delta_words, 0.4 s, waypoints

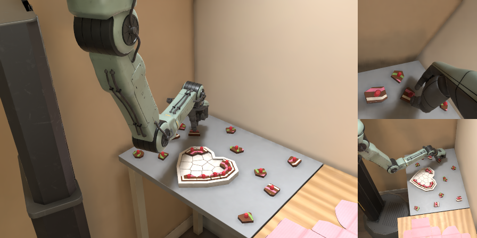R 42 873 1385, 0 100 0, 26 0 97, 9, tips 19 36 149, 21 77 150, 8 52 90, -13 48 79. Camera 1719, -2 52 86, 100 4 0

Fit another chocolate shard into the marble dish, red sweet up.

R left 5 down 16 away 3 tipaway 0 close 9t500507500i501491500m500500500r500500500
